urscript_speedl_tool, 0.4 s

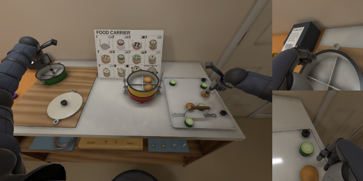R 409 467 428, -14 98 14, 72 0 69, 35, tips 14 12 125, 15 81 126, 6 43 74, -10 40 66, -21 39 60. L -560 442 598, 0 100 0, 70 0 -72, 96, tips 15 15 121, 21 -109 122, 4 -109 124, -12 -110 120, -28 -107 100. Base. Head 12 48. Camera 1383, 0 74 67, 100 0 0

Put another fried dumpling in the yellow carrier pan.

speedl(in_tool([-0.013, 0.000, 0.067, 0.00, 0.00, 0.00]), a=5) # right
rq_move(160) # right
set_thumb([0.000, 0.000, 0.000]) # right
set_index([0.000, 0.000, 0.000]) # right
set_middle([0.000, 0.000, 0.000]) # right
set_ring([0.000, 0.000, 0.000]) # right
set_little([0.000, 0.000, 0.000]) # right
speedl(in_tool([0.000, 0.000, 0.000, 0.00, 0.00, 0.00]), a=5) # left
rq_move(0) # left
set_thumb([0.000, 0.000, 0.000]) # left
set_index([0.000, 0.000, 0.000]) # left
set_middle([0.000, 0.000, 0.000]) # left
set_ring([0.000, 0.000, 0.000]) # left
set_little([0.000, 0.000, 0.000]) # left
set_base([0.000, 0.000, 0.000])
set_head([0.00, 0.00])
